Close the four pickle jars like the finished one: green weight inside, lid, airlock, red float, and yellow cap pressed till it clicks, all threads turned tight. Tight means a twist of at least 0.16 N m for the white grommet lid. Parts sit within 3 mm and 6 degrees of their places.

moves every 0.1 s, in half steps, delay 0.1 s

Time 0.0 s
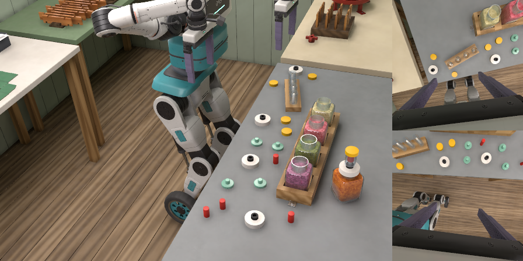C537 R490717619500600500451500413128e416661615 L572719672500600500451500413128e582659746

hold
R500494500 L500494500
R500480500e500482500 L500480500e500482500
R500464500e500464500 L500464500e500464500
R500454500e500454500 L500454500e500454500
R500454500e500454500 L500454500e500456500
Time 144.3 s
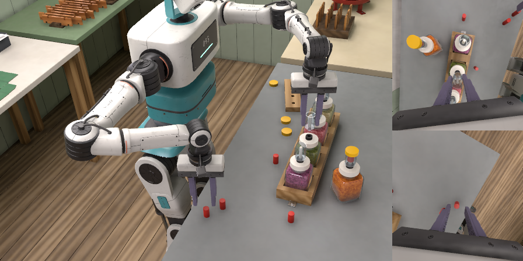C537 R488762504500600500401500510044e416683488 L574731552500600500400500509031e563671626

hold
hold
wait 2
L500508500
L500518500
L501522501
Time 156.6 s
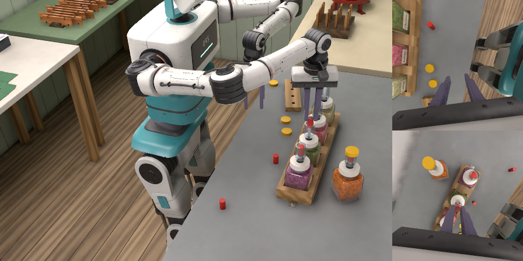C537 R574726552500600500401500510017e511665513 L536751610500600500400500509044e576682673

hold
hold
R499500501500500500514
hold
R500500500
hold
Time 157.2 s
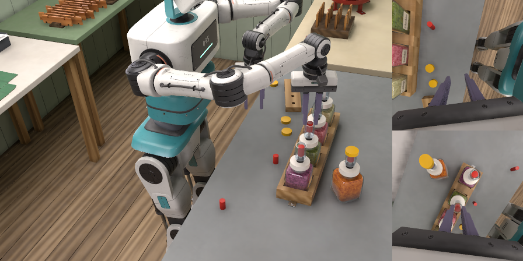C537 R574729552500600500401500510031e511667513 L536751610500600500400500509044e576682673

R500498500
R500486500
R494476497
R470478482
R441488466500500500512
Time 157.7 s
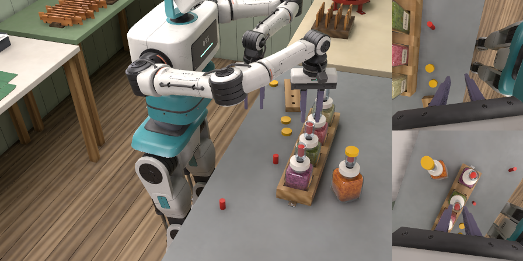C537 R573726552500600500401500510031e510666513 L536751610500600500400500509044e576682673

R420506453
R410524449 L500500497
R407534449 L505496483500502500500
R407538449 L511492466500504500500
R407540446e410514446 L516494440500506500500
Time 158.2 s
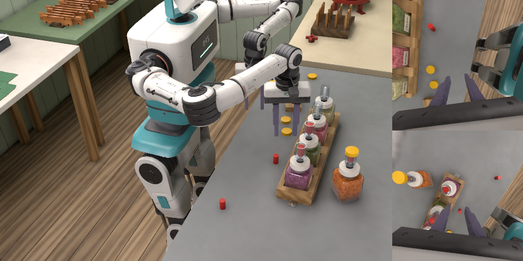C537 R551730539501600500401501510043e493668495 L536751607500600500401500510044e576681672

R409542448e410520455 L521500420500508500500
R410542449e403524459 L524508412500510500500
R410542449 L524512409500510500500
R410542449 L524512409499508499500
R410544449 L525514410499508499500
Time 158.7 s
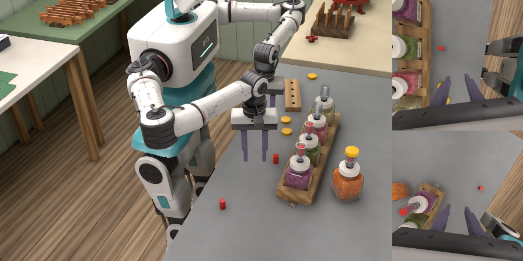C537 R524743523501600500401501510043e460675481 L543752583499600501402499519044e575682651

R412548450 L525516411499508499500
R417552453 L524518412499510499500
R430556460 L521524423499508499500
R446556470 L517530439499506499500
R470548482 L512532464
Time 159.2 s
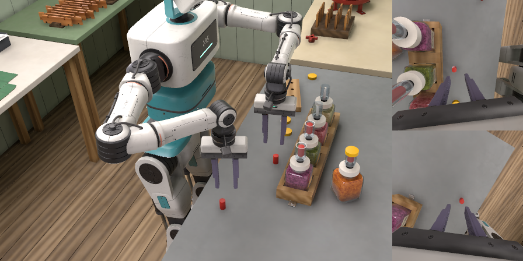C537 R504756512500600500401500510043e438681481 L549757563499600501403499526044e569685636

R490534493 L504530487
R500518500 L501518499
hold
hold
hold
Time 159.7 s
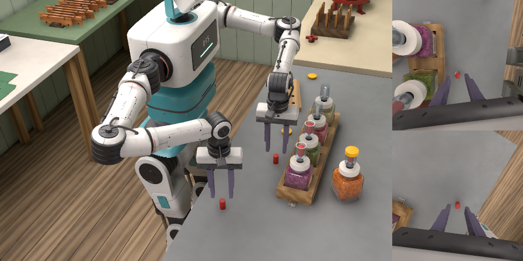C537 R502762511500600500401500510043e433683482 L550762560500600501404500526044e567688632

hold
hold
L500518500e500504503
L499536501e499510499
L499532501
L500516500
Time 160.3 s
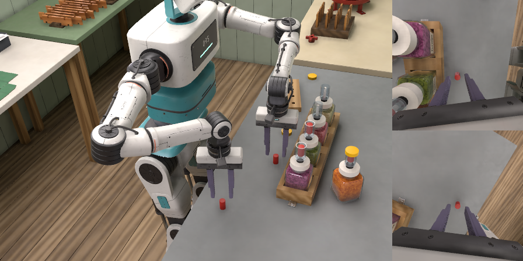C537 R502762511500600500401500510043e434683482 L549767560500600501404500526044e567689632

hold
L500502500
L500502500499500501460
L500500500500500500460
L500498500500500500460
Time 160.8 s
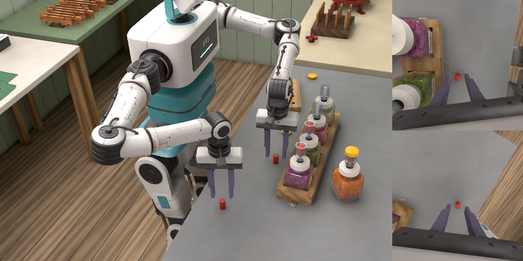C537 R502762511500600500401500510043e433683482 L550768560500600500404500526042e567691632

L499500499500500500469
hold
L500500500
L500498500
L500482500
L501464501
